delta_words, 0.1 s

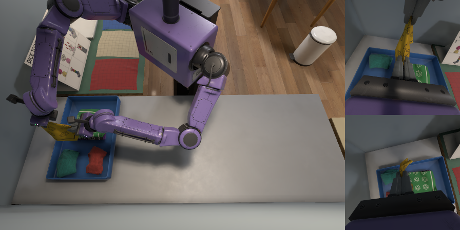R -532 677 286, -53 85 2, 2 -1 100, 5. L -450 750 282, -87 49 4, 5 0 100, 7. Base. Camera 1757, -1 91 42, 100 1 0

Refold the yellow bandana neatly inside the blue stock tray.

R left 4 down 6 near 8 tipnear 1 cw 1 tipright 9 close 5 L right 7 up 6 near 8 tipright 9 close 1 B500500500
